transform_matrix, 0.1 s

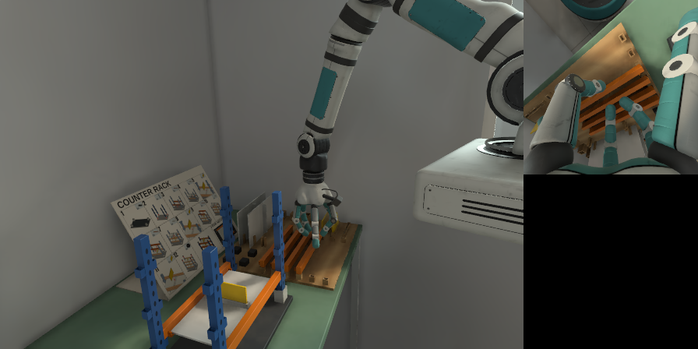R 521 -19 949, -1 1 -100, 93 36 0, 32, tips 0 -26 146, 113 -37 129, 13 18 146, -14 18 146, -109 -35 133. Base. Camera -13 699 1368, 69 -67 -26, -71 -71 -5
matrix: -0.359 0.933 -0.005 0.521 0.933 0.359 0.015 -0.019 0.016 0.000 -1.000 0.949; gripper: 0.032; thumb: 0.000 -0.026 0.146; index: 0.113 -0.037 0.129; middle: 0.013 0.018 0.146; ring: -0.014 0.018 0.146; little: -0.109 -0.035 0.133
base: 0.000 0.000 0.000

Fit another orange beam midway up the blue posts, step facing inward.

matrix: -0.359 0.933 0.001 0.550 0.933 0.359 0.007 -0.048 0.006 0.003 -1.000 0.920; gripper: 0.030; thumb: 0.000 -0.025 0.147; middle: 0.013 0.018 0.147; ring: -0.013 0.018 0.146; little: -0.113 -0.037 0.129
